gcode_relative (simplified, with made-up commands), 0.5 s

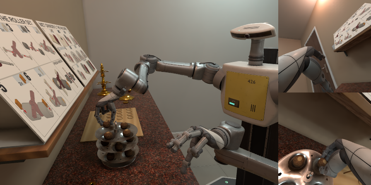R 762 -257 179, 4 6 -100, 81 -58 0, 26, tips 15 28 134, 26 71 135, 7 70 135, -11 46 61. L 722 213 237, 89 2 -46, -44 -23 -87, 104, tips 9 10 133, 25 -111 135, 7 -113 136, -11 -44 71. Base. Camera 1027 575 558, -46 -85 -27, -87 49 -5

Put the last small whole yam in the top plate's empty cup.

T1 G91 G1 X-0.2 Y-1.0 Z-1.2 A0.0 B0.0 C0.0 S11.6
T1 M100 (thumb) 0.0 0.0 -0.2
